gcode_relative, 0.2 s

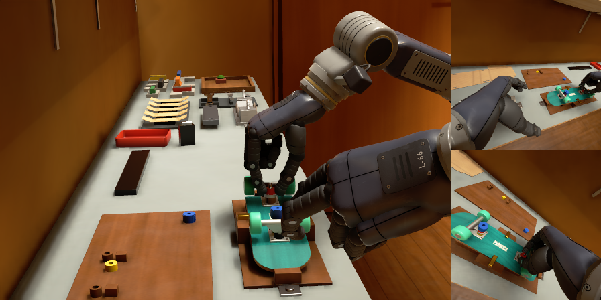R 496 -162 48, 9 1 -100, 99 13 9, 2, tips 15 34 124, 16 59 126, 6 44 72, -9 40 63, -22 39 57. L 406 152 120, 10 -70 -70, -99 -14 0, 91, tips 15 6 124, 24 -100 125, 6 -101 125, -10 -40 66, -21 -39 59. Base. Camera 459 704 331, 11 -96 -26, -99 -11 -3

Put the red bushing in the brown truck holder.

T1 G91 G1 X0.0 Y0.0 Z0.0 A0.0 B0.0 C0.0 S0.0
T1 M100 (middle) 0.0 0.1 -1.2
T1 M100 (ring) 0.0 0.0 -1.3
T1 M100 (little) 0.8 1.0 -1.6
T2 G91 G1 X0.0 Y0.0 Z0.0 A0.0 B0.0 C0.0 S91.4
